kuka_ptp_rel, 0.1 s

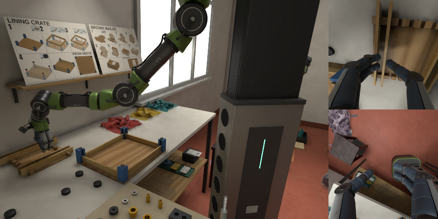R joints 50 0 135 32 -103 145, 356 -452 248, 3 0 -100, -100 -2 -3, 44, tips 0 -31 146, 12 30 146, -12 30 146. L joints 86 35 54 22 -62 140, 149 851 79, -5 -7 -100, 62 78 -9, 12, tips 0 15 145, 12 -14 146, -12 -14 146. Torso joints 669. Base. Camera -772 428 553, 94 -13 -31, -13 -99 2

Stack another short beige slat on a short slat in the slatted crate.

R: GRIP(44.1)
L: PTP_REL {A1 -0.04, A2 0.24, A3 -1.22, A4 0.18, A5 0.92, A6 -0.37}
L: GRIP(11.7)
